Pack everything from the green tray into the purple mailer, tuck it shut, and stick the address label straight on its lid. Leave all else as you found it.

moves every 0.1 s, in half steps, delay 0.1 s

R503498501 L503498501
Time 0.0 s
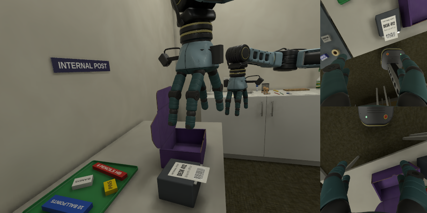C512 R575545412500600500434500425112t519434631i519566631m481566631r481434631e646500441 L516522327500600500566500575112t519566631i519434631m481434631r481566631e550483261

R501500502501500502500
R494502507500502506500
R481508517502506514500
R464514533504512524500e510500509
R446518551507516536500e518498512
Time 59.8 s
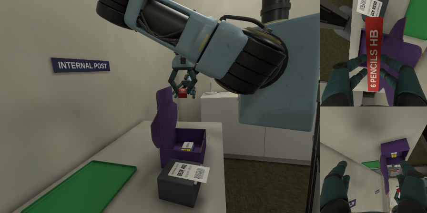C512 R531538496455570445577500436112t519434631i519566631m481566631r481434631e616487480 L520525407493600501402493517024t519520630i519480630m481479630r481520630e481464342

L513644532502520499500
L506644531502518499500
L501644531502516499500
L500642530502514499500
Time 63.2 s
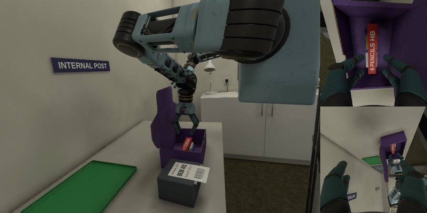C512 R531520496455570445577500436112t519434631i519566631m481566631r481434631e616473480 L520566417493600503406493533041t519529631i519471631m481471631r481529631e482475363

R500444496e494448501 L501444497e500448500
R500448496e494450501 L501450497e501452502
R501450497e494450501 L501450497e501452502
R501446497e494448501 L501448497e501450502
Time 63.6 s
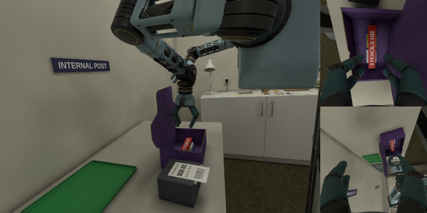C512 R531511496455570445577500436112t519434631i519566631m481566631r481434631e616462480 L520556417493600503406493533041t519529631i519471631m481471631r481529631e482465363

R501446497e494448501 L501446497e501448502
R500442496e496448500 L500444496e500446500
R500444496e496448500 L500446496e500448500
R500442496e496448500 L498444497e500448500
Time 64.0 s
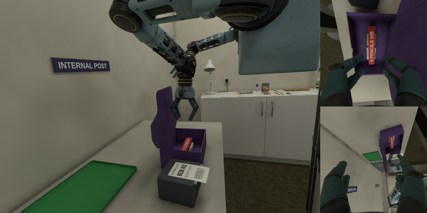C512 R531502496455570445577500436112t519434631i519566631m481566631r481434631e616453480 L520548417493600503406493533041t519529631i519471631m481471631r481529631e482456363

R501446497e496448500 L499446498e501450502
R501446497e496448500 L501446497e501450502
R503448496e496448500 L501448497e501450502
R502448495e496448500 L501448497e501452502
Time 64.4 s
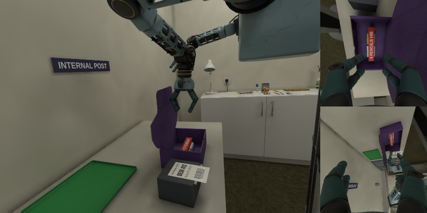C512 R531495497455570445577500436112t519434631i519566631m481566631r481434631e616447480 L520540417493600503406493533041t519529631i519471631m481471631r481529631e482449363

R502448495e496450500 L501448497e501450502
R500446496e494450501 L501448497e501452502
R500446496e494448501 L500446496e501450502
R501446497e494448501 L500448496e501450502
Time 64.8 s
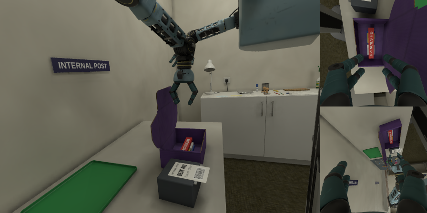C512 R531486496455570445577500436112t519434631i519566631m481566631r481434631e616437480 L520531417493600503406493533041t519529631i519471631m481471631r481529631e482439363

R501450497e494448501 L500452496e501452502
R501460497e494454501 L501462497e503458505
R500472496e494466501 L501472497e502470503
hold
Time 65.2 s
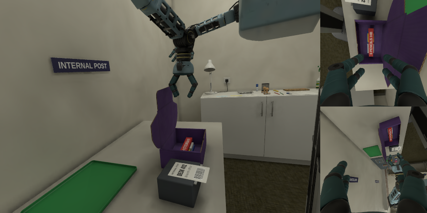C512 R531479497455570445577500436112t519434631i519566631m481566631r481434631e616429480 L520524417493600503406493533041t519529631i519471631m481471631r481529631e482432363

hold
hold
hold
B499499502
B495492510
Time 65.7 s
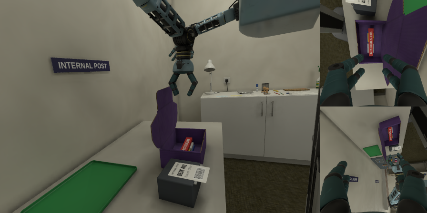C512 R530478497455570445577500436112t519434631i519566631m481566631r481434631e616428480 L520523417493600503406493533041t519529631i519471631m481471631r481529631e482431363

B488479523
B481466537
B476456548
B473450555
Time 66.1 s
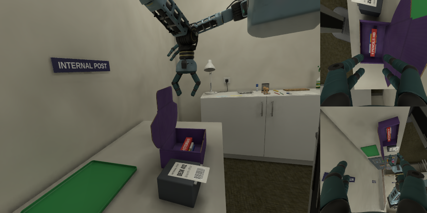C512 R529478495460571441583500444112t519434631i519566631m481566631r481434631e617428487 L527523415493600503403493524041t519529631i519471631m481471631r481529631e495431358

B471447559
R500500500 B472449557
B476455551
B481464540
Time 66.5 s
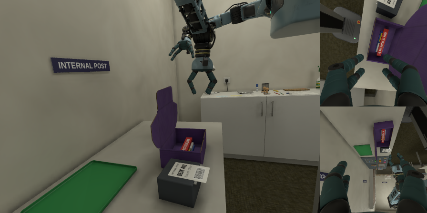C512 R531478495469570436590500457112t519434631i519566631m481566631r481434631e617428497 L540523415493600501401492510041t519529631i519471631m481471631r481529631e513431354

B487476528
B493489513
hold
hold
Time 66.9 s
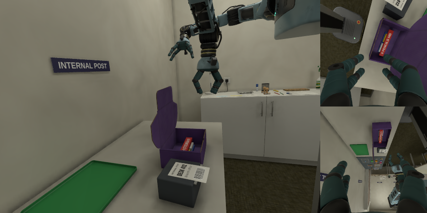C512 R530478494474570434593500463112t519434631i519566631m481566631r481434631e616428503 L545523415493600501400493503041t519529631i519471631m481471631r481529631e525431351

hold
hold
hold
hold
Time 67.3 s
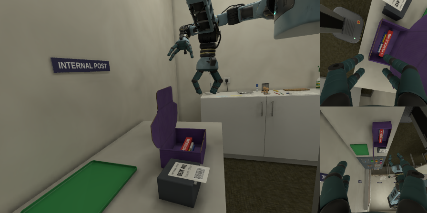C512 R530478494474570434593500463112t519434631i519566631m481566631r481434631e616428503 L544523415493600501400493503041t519529631i519471631m481471631r481529631e525431352

hold
hold
hold
hold
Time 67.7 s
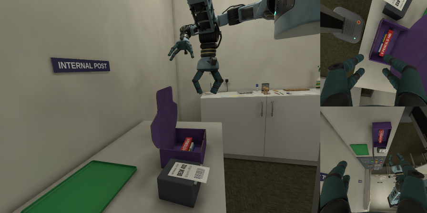C512 R530478494474570434593500463112t519434631i519566631m481566631r481434631e617428503 L544523415493600501400493503041t519529631i519471631m481471631r481529631e525431352

hold
hold
R498522490500498500500t500511500i500489500m500489500r500511500e492518500 L494498473506502499500t500490501i500510501m500511500r500489500
R492548481t500512500i500488500m500488500r500512500 L481498445514506497500t500498500i500504500m500505499r500495499
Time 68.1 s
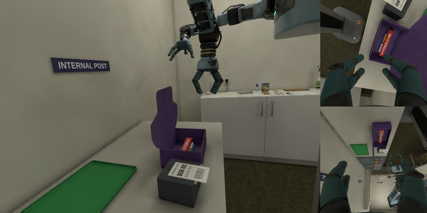C512 R530479494474570434593500463112t519436631i519564631m481564631r481436631e616428504 L544523415493600501400493503039t519527631i519472631m481472631r481528631e525431351

R485584468t500511500i500489500m500489500r500511500 L460496412523510493500t500494499i500510498m500511498r500489498
R481610459502498500500t500511499i500490499m500490499r500510499 L440496394529512492500t500495500i500506500m500506500r500495500
R478628453t500511500i500489500m500489500r500511500 L419496390531512490500t500495500m500504500
R481638455t500511500i500489500m500489500r500511500 L400498398529512492500m500502501r500498501
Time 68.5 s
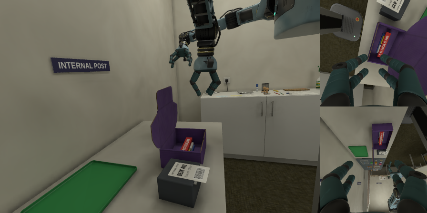C512 R527494488475570434593500464083t519452631i519550631m481550631r481450631e612435503 L536523400497599516400496508023t519520631i519481631m481481631r481519631e521429327

R481642455t500512500i500488500m500488500r500512500 L386498411527512492500t500497499i500504499m500505499r500495499e523534334
R481644459500498502500t500512500i500489500m500489500r500511500 L375500419525512493500t500493497i500511496m500511496r500488496
R479644457t500512500i500489500m500489500r500511500 L368502425523510493500t500499500i500501500m500499500r500501500
R477642456t500512500i500488500m500488500r500512500e437576460 L365504427524510495500i500498501m500497501r500503501
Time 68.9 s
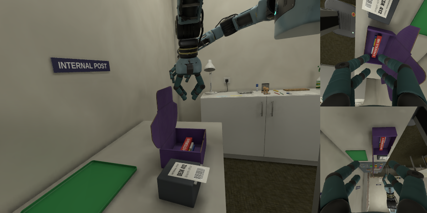C512 R524517482476570433594500466056t519466631i519538631m481538631r481462631e604445500 L517523387504595530401499515011t519515629i519487629m481488629r481512629e525435303

R478640453502500500500t500512500i500488500m500488500r500512500e437578452 L364508432525510495500
R478632451t500512500i500488500m500488500r500512500 L366516435527512494500
R481612457t500506500i500487500m500487500r500513500 L372534442533514493500
R485584464502500502500t500506500i500494500m500494500r500506500 L384552452537516492500
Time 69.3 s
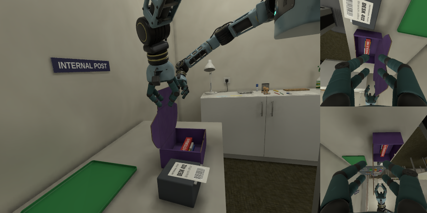C512 R520539474476570433594499466029t519479631i519524631m481524631r481476632e594458492 L495525377510589543402501521019t519518631i519483631m481483631r481518631e528442296

R491550477t500503500i500494500m500494500r500506500 L417580472543518491500
R498524488t500504499i500495499m500495499r500505499 L453600491543518491500
Rt500508497i500488496m500488496r500512496 L483600506539516492500
Rt500500499i500498500m500498500r500502500 L498586513529512494500
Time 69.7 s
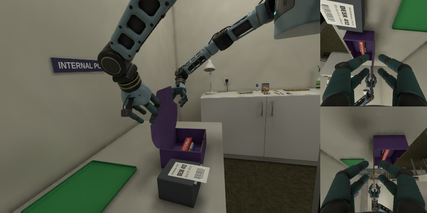C512 R518546471476571433594500466017t519484630i519517631m481517631r481483631e592463489 L483539374521577561405502531019t519518631i519483631m481482631r481518631e527458302

R504498499t500498500 L506556511520506498500
Rt500496502
hold
hold
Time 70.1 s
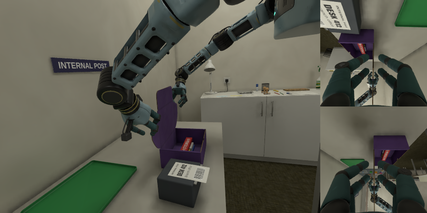C512 R518546471476571434594500466019t519482631i519517631m481517631r481483631e592463489 L484546375524571567406500533019t519518631i519483631m481482631r481518631e528465307

Ri500501500m500501500r500499500
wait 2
L502498502
L505498503
hold
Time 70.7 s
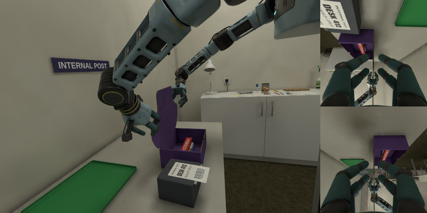C512 R518546471476571434594500466020t519482631i519518631m481518631r481482631e592463489 L484546375523571567406500533019t519518631i519483631m481482631r481518631e528465307

hold
hold
R500510488 L506510511500502500500
R495524476 L513522522
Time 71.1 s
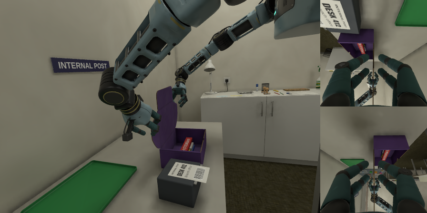C512 R518546471476571434594500466020t519482631i519518631m481518631r481482631e592463488 L484546376523571567406500533019t519518631i519483631m481482631r481518631e528465308

R491534465 L517534533
R490538461 L518538537
R492538461 L518540537
R494536462500500500500 L517536535
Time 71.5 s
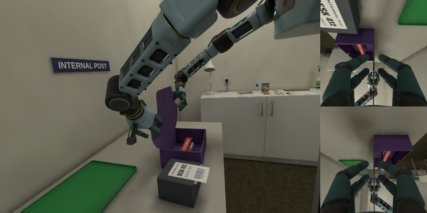C512 R516552466476571433594500466020t519482631i519518631m481518631r481482631e589468483 L486552382524571567406500534019t519518631i519483631m481482631r481518631e528469313

R497524474 L513524524
hold
R501502494 L505502505
Rt500506500i500495500m500495500r500505500 Lt500496500i500505500m500505500r500495500
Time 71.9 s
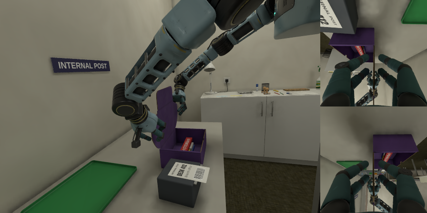C512 R515555462476571433594500466020t519482631i519518631m481518631r481482631e587470480 L488555385524571567406500534019t519518631i519483631m481482631r481518631e528472316

hold
Rt500506500i500495500m500495500r500505500 Lt500496500i500505500r500495500
Rt500506500i500495500m500495500r500505500 Lt500496500i500505500m500505500r500495500
Rt500506500i500495500m500495500r500505500 Lt500496500i500505500m500505500r500495500
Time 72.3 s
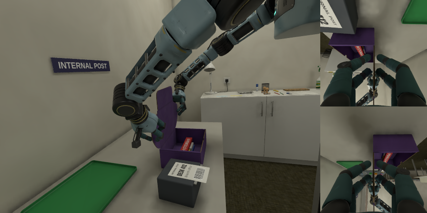C512 R515555462476571433594500466009t519488631i519513631m481513631r481487631e587471480 L488555385524571567406500534010t519514631i519487631m481487631r481513631e529472316

Rt500506500i500495500m500495500r500505500 Lt500496500i500505500m500505500r500495500
Rt500505500i500495500m500495500r500505500 Lt500496500i500505500m500505500r500495500
Rt500501500i500494500m500495500r500505500 Lt500496500i500505500m500505500r500495500
Rt500505497i500493497m500493497r500506497 Lt500496500i500502500r500499500
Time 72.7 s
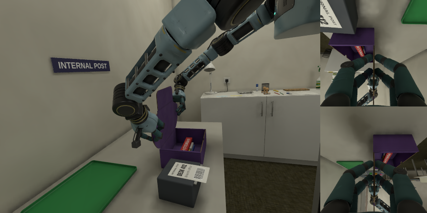C512 R515555462476571433594500466000t519493632i519509632m481509632r481492632e587470480 L488555385524571567406500534000t519509631i519492632m481492632r481509632e529472316

Rt500513493i500482490m500482490r500517491 Lt500497498i500507497m500506497r500492496
Rt500521488i500472482m500473482r500527482 Lt500489494i500519490m500518490r500481489
Rt500521487i500471480m500471480r500528480 Lt500483489i500528481m500528481r500471481
Rm500472481r500528481 Lt500481489i500530480m500529480r500470480
R508496498500508500500t500520488r500527482 L507498496500492500500t500482490i500529480
R512498498500518500500 L511498496500482500500
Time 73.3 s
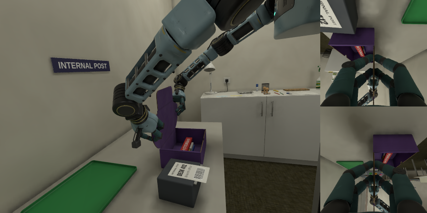C512 R515556462476571433594500466000t519494630i519507631m481507631r481494630e588470480 L488555385524571567406500533000t519507630i519494631m481494630r481507631e529472316

R517498494500530500500 L515498495500470500500
R521496492500540500500 L519498494500460500500
R522496489500544500500 L524498495500456500500
R522496489500548500500 L525498495500452500500
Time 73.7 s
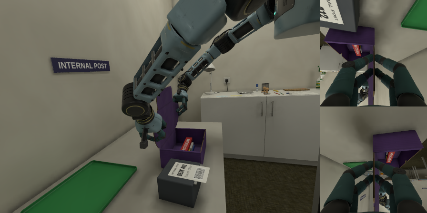C512 R517556461464571439586500449000t519494630i519507631m481507631r481494630e595466489 L490555385511571570401500515000t519507630i519494630m481494630r481507631e530469306

R522496487500548500500 L526498497500452500500
R522496485500548500500 L526498497500452500500
R521498483498548500500 L526498499500452500500
R521498482498548500500 L527498501500452500500
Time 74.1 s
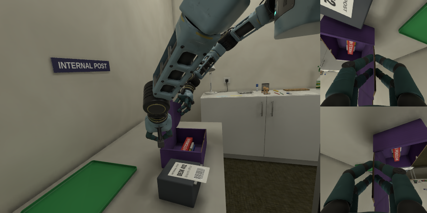C512 R520555459449571451570501428000t519494631i519507630m481507631r481494630e602463495 L493555384492571570401500489000t519507630i519495630m481494630r481507631e532465299

R519498482498548500500 L527498505502452500500
R518498480500548500500 L527498505502452500500
R516498478500548500500 L526498507502452500500
R516498476500548502500 L526498507500452502500e480478531
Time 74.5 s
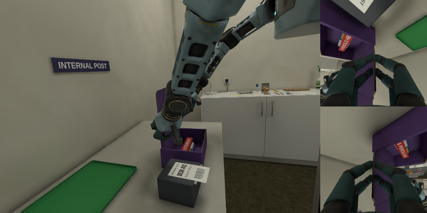C512 R522555457438571466548501413000t519494631i519506630m481507631r481494630e605461497 L497555385474570566407500463000t519507630i519495630m481494630r481507631e528459301

R516500476498548502500e514522497 L524500507501454504500e489498525
R516500476499546504500 L526500509501454504500e499520516
R515502474499546506500 L526502509503454504500t500482490i500527482e507536513
R513502475501546506500 L527502511503452505500
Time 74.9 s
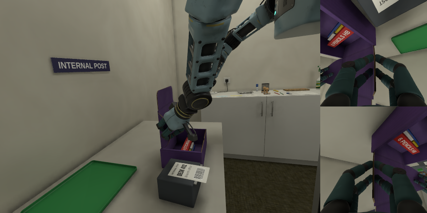C512 R524556453430570483524501403000t519494631i519506630m481507631r481494630e607465497 L500555386457569557420499440000t519507630i519495630m481494631r481507631e527460304

R511502473500548508500 L525502511503452505500
R509502474500548508500 L525502513506452507500
R509504474500548510500 L523504514506454507500
R509504474500546510500 L524504516508454509500
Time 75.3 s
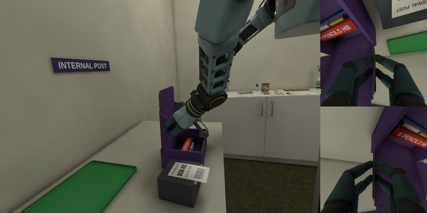C512 R525556450426567502498502400000t519494631i519506630m481507631r481494630e607472493 L503556388441567545438498422000t518507630i519495630m481494631r481507631e528467308

R507506474500546512500 L524506516508454509500
R507506472499546515500 L524508516510454510500
R509510472500544520500e483556446 L526510517511456516500
R511514471501540526500 L526514515515460522500e528562560
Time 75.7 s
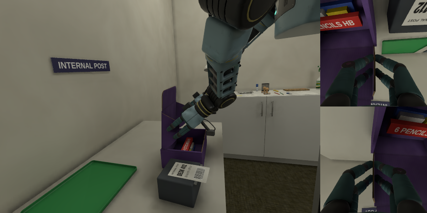C512 R526557446424561522473501404000t518494631i519506630m481507631r481494630e605481486 L506557391428561532459499409000t518507630i519495630m481494631r481506631e531476315

R513520475504532532500 L527520513518468527500
R516524478506526538500 L528524507519476533500
R519528484510514541500 L527530501518488537500
R522530489512502540500 L524532495514498540500
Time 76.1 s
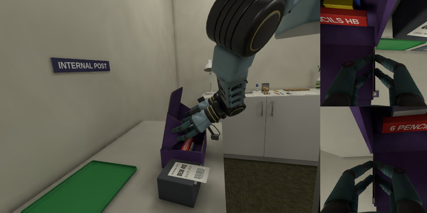C512 R528560443418545536459497409000t519494631i519506630m481507631r481494630e604490476 L510560392414546524474502403000t518507630i519495630m481494630r481507631e537486324

R519528494513494536500 L519530492511504536500
R516522497512492528500 L513524493508508529500
R510514498509494516500 L507514496506508519500
L504508497502506510500
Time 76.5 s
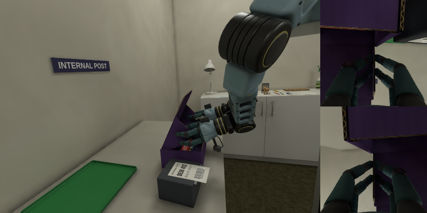C512 R531564442411528536462497408000t519494631i519507630m481507631r481494630e606495470 L512564391408528528472503404000t518507630i519495630m481494630r481507631e543492327

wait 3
Rt500510495i500485492m500484492r500514493
Rt500501500i500499500m500500501r500500501
Rt500498500i500502500m500502500r500498500
Rt500496500i500504500m500504500r500496500
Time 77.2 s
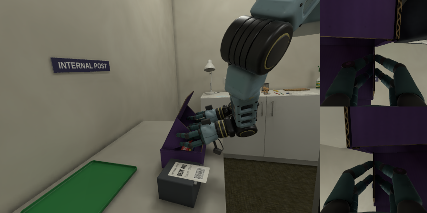C512 R531564442411527536462498407000t519492631i519508631m481508631r481492631e606495470 L513564390408527529470502405000t518507630i519495630m481494630r481507631e544492327

Rt500491499i500508499m500508499r500492499
Rt500491500i500508500m500509500r500491500
Rt500492499i500506500m500506500
Rt500495500r500497500
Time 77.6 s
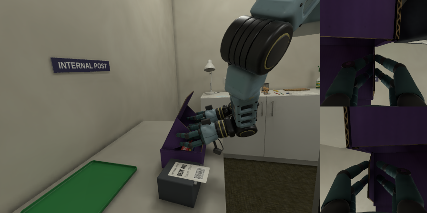C512 R531564442411527536462498407015t519483631i519515631m481515631r481485631e606495470 L513564390408527529470502405000t518507630i519495630m481494630r481507631e544492327

R514496497500498500500t500499500
R533490489504492499500t500502500
R560482482506490499500t500503500
R582476473506490499500e526494529
